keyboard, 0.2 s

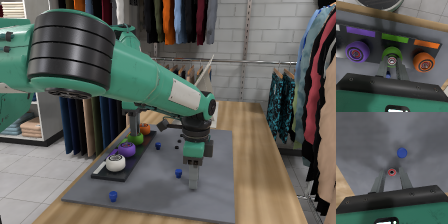R 73 397 649, 0 100 0, 21 -1 98, 35. L -110 352 885, 0 100 0, 20 0 98, 21. Base. Camera 421, 0 30 95, 100 -1 0

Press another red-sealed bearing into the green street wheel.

R> x35 L> z11
